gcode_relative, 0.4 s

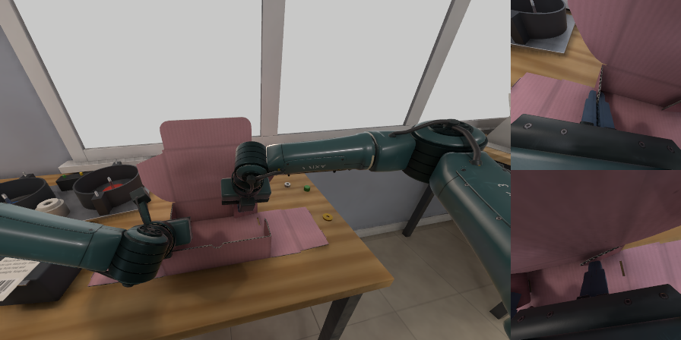R 517 -65 853, 44 6 -90, -2 -100 -7, 0. L 495 114 848, 83 4 -55, 5 -100 0, 2. Base. Head -12 30. Camera 115 -19 1203, 85 -18 -50, -21 -98 0

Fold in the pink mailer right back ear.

T1 G91 G1 X2.4 Y0.3 Z-1.6
T2 G91 G1 X0.0 Y0.0 Z0.0 A0.0 B0.0 C0.0 S0.0
